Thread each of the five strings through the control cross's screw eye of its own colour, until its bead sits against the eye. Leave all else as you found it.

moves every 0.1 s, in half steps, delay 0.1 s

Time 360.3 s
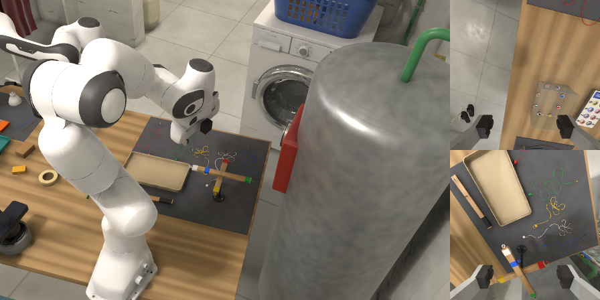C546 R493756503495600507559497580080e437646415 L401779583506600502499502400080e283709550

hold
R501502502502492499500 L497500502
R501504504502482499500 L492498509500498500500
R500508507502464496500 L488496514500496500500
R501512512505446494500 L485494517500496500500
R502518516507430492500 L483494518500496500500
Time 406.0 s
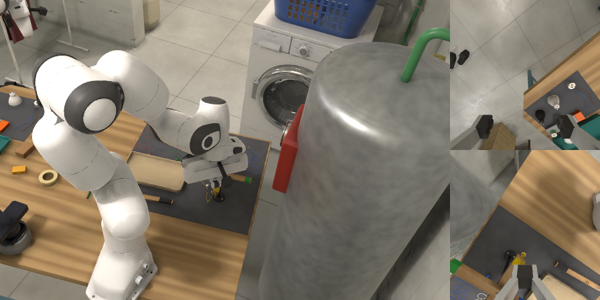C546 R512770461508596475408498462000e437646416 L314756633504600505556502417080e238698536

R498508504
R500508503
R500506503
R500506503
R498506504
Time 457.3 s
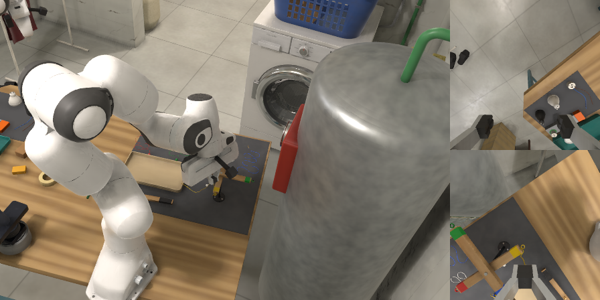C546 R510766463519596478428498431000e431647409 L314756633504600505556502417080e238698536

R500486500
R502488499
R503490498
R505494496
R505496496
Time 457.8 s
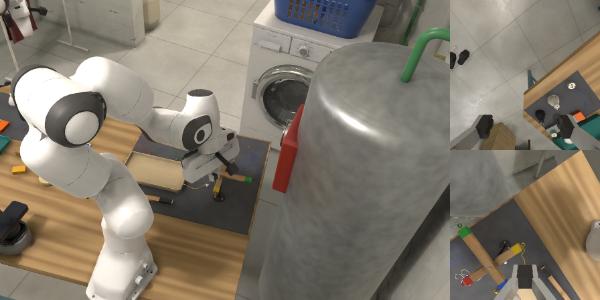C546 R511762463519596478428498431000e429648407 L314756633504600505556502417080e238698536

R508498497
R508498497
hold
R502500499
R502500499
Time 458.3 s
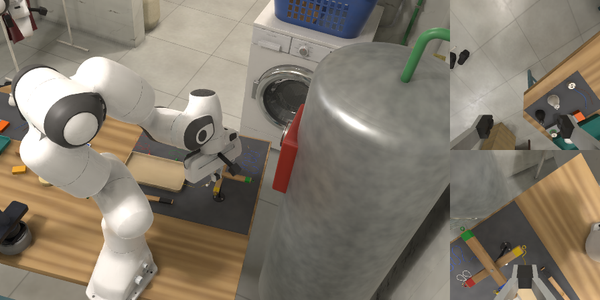C546 R512762462519596478428498431000e429648407 L314756633504600505556502417080e238698536

hold
hold
hold
hold
hold
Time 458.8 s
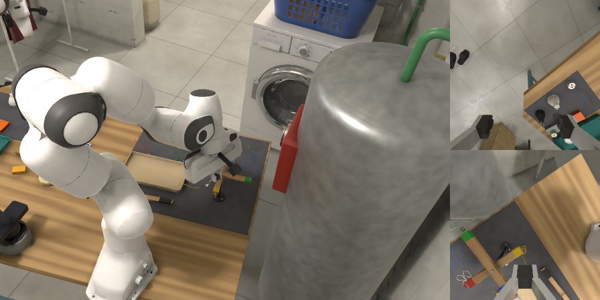C546 R513762462519596478428498431000e429648407 L314756633504600505556502417080e238698536

hold
hold
hold
hold
R500500503
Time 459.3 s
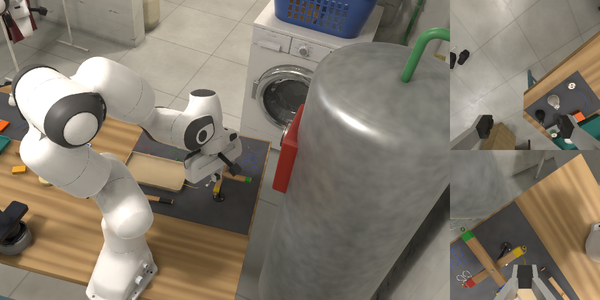C546 R513762462519596478428498431000e429648407 L314756633504600505556502417080e238698536

R498502504
R498502504
R498502504
R498502504
R497504502
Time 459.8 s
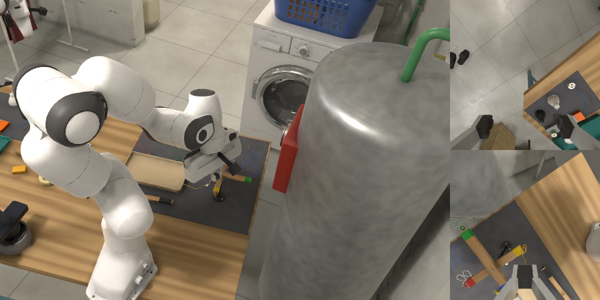C546 R512762463519596478428498431000e430648408 L314756633504600505556502417080e238698536

R498504501
R498504501
R498504501
R498506501
R498506501
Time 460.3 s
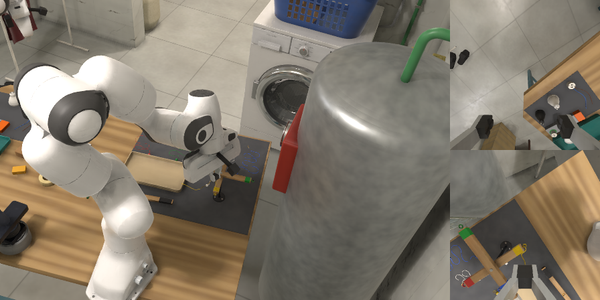C546 R512763464519596478428498431000e431647408 L314756633504600505556502417080e238698536

R498506501
R498506501
R498506501
R498504501
R500504500
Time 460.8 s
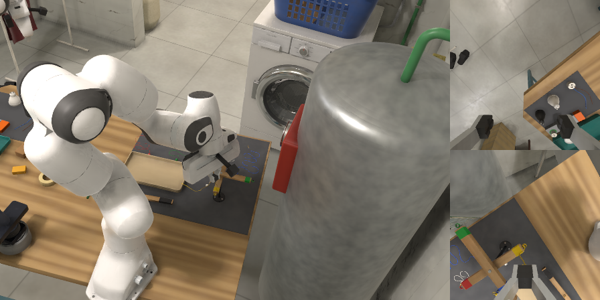C546 R511765464519596478428498431000e432647409 L314756633504600505556502417080e238698536

R500504500
R500504500
R500504500
hold
hold
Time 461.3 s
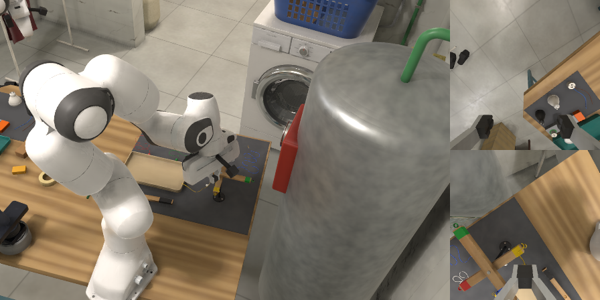C546 R511766464519596478428498431000e433647410 L314756633504600505556502417080e238698536

hold
hold
hold
hold
hold
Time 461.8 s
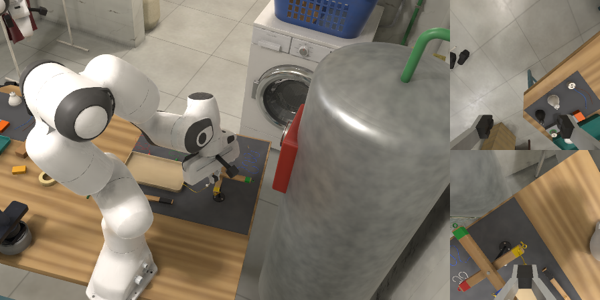C546 R511766464519596478428498431000e433647410 L314756633504600505556502417080e238698536

hold
R500496500
R500494500
R502490499
R503486498
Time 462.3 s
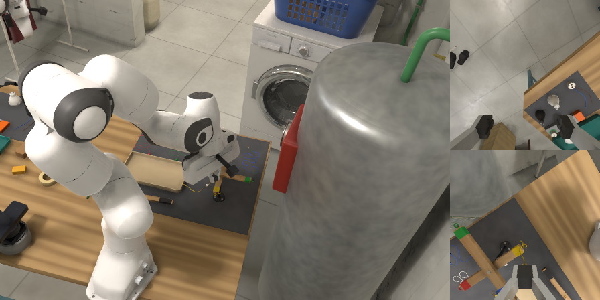C546 R511765464519596478428498431000e432647409 L314756633504600505556502417080e238698536

R505484496
R505486496
R503486498
R503486498
R503490498
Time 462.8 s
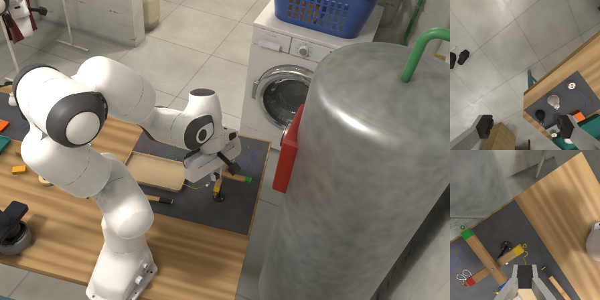C546 R512761463519596478428498431000e429648407 L314756633504600505556502417080e238698536

R502494499
hold
hold
hold
hold
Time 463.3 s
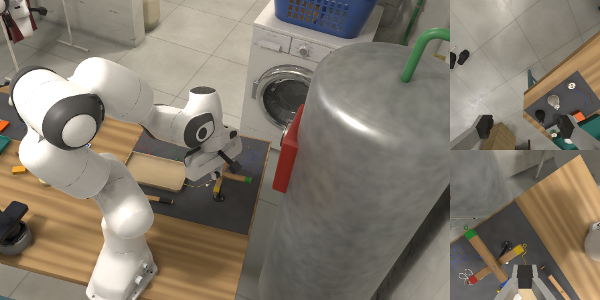C546 R512760463519596478428498431000e429648406 L314756633504600505556502417080e238698536

hold
hold
hold
hold
hold
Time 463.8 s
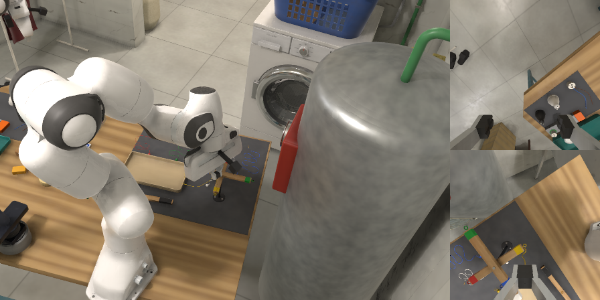C546 R512760463519596478428498431000e429648406 L314756633504600505556502417080e238698536

hold
hold
R502500499
hold
R501502502
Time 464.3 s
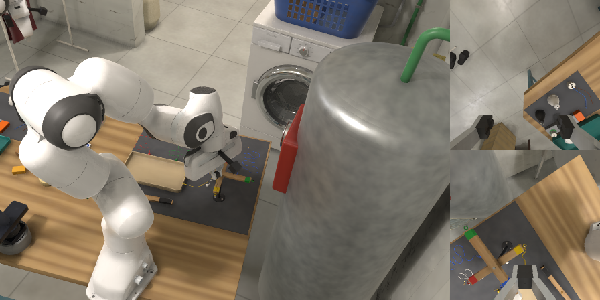C546 R513760463519596478428498431000e429648406 L314756633504600505556502417080e238698536

R500504503
R498504501
R498504501
R498506501
R498506501
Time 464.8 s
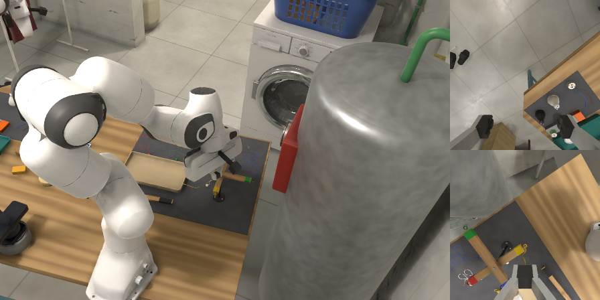C546 R512761463519596478428498431000e430648407 L314756633504600505556502417080e238698536

R498504501
R498504501
R498504501e498500507
R498506501
R498506501
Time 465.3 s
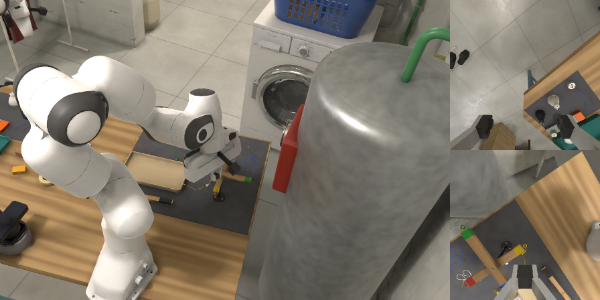C546 R512762463519596478428498431000e430648408 L314756633504600505556502417080e238698536

R499508498
R499508498
R497508500
R498508501
hold
